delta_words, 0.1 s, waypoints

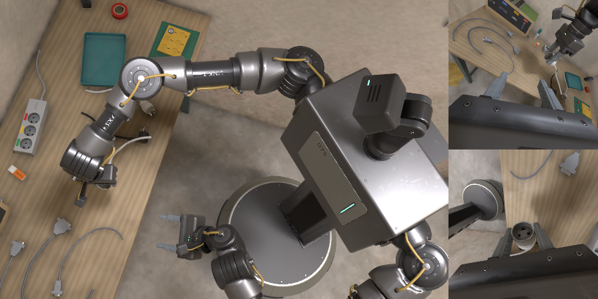R -201 1411 379, 14 99 4, -99 14 2, 43. L -25 1336 228, -77 59 23, 7 -28 96, 64. Camera 1617, 10 94 33, 99 -10 0

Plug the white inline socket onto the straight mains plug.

R right 6 up 3 near 17 tipnear 3 cw 9 tipright 3 close 10 L near 1 tipaway 0
